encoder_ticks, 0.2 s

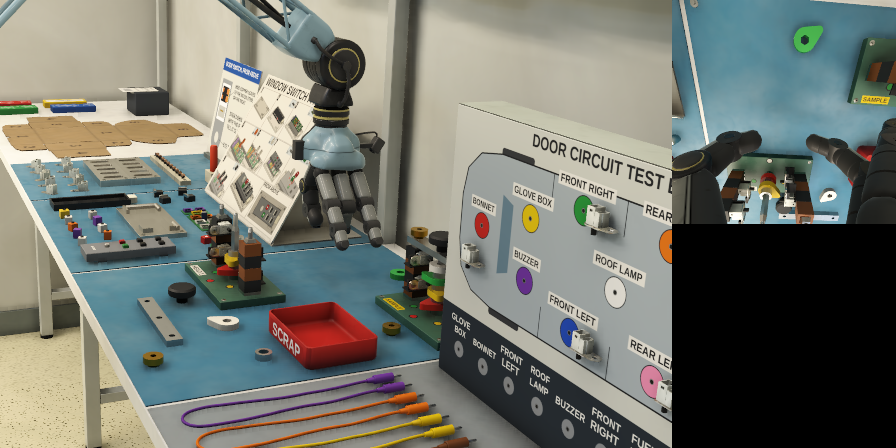R joints -17 42 -20 87 16 54 89, 803 49 97, -1 0 -100, -12 -99 0, 56, tips 0 -41 164, 30 124 158, 0 38 166, -30 125 157. Torso joints 450. Base. Camera -37 -1268 564, 52 80 -28, 84 -54 4
1854,2524,1821,3041,2231,2666,3063,56,0,-41,164,30,124,158,0,38,166,-30,125,157,450,0,0,2048

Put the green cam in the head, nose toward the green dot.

1845,2596,1762,2954,2295,2700,3290,55,0,-40,164,30,125,156,0,38,166,-30,125,157,450,0,0,2048
